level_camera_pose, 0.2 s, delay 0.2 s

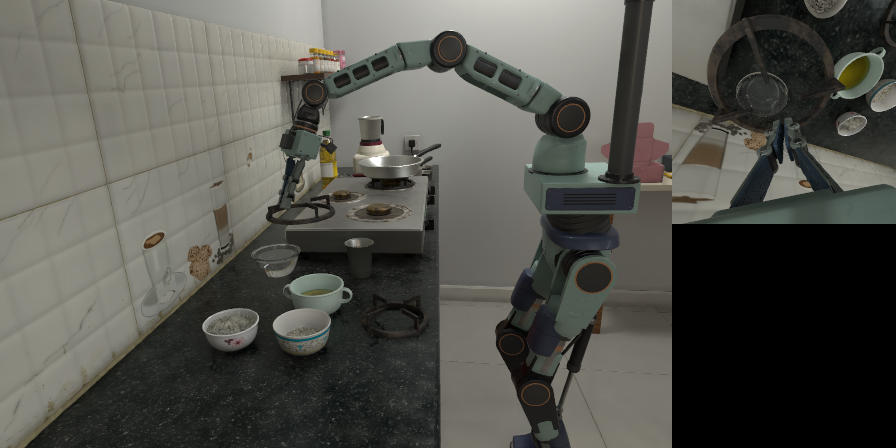R -150 290 1171, -33 92 -22, 54 -1 -84, 4. Base. Camera 501, -2 29 96, 100 6 0
R462573543467592478554499416004 B500500500

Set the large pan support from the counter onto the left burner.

R463572543467592478554499416000 B500474499
